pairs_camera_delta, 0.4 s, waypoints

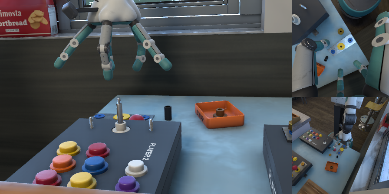R -58 -61 695, 4 97 25, 23 -25 94, 88, tips 0 -57 147, 113 -36 129, 29 40 147, -29 40 147, -109 -35 133. Base. Camera 1050, -5 -96 -28

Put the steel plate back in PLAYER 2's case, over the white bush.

position x=+2 y=+44 z=+18 rotation rx=+0.3 ry=-0.1 rz=+0.0 grip=-24 thumb thumb_x=+0 thumb_y=+15 thumb_z=-2 index index_x=+0 index_y=+0 index_z=+0 middle middle_x=-7 middle_y=-9 middle_z=-7 ring ring_x=+7 ring_y=-10 ring_z=-8 little little_x=-4 little_y=-1 little_z=-4 | base forward=+0 left=+0 turn_left=+0.0
